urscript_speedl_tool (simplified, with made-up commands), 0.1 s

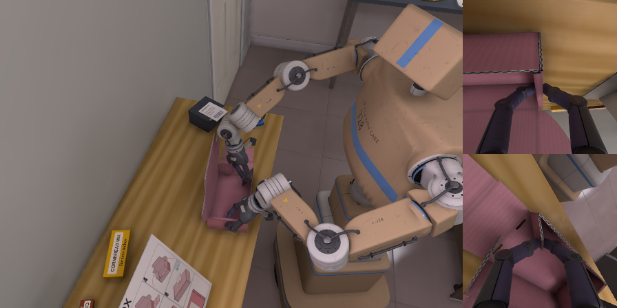R 53 1014 737, 24 96 -15, 56 -26 -78, 0, tips 0 -6 144, 0 7 145. L -4 1009 552, -55 83 6, -11 -1 -99, 2, tips 0 9 145, 0 -10 145. Base. Camera 1067, 0 77 64, 100 -1 0

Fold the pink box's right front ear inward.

right: speedl(in_tool([0.000, 0.000, 0.000, 0.00, 0.00, 0.00]), a=5)
right: rq_move(255)
right: set_thumb([0.000, 0.000, 0.000])
right: set_index([0.000, 0.000, 0.000])
left: speedl(in_tool([0.000, 0.000, 0.000, 0.00, 0.00, 0.00]), a=5)
left: rq_move(255)
left: set_thumb([0.000, 0.000, 0.000])
left: set_index([0.000, 0.000, 0.000])
set_base([0.000, 0.000, 0.00])
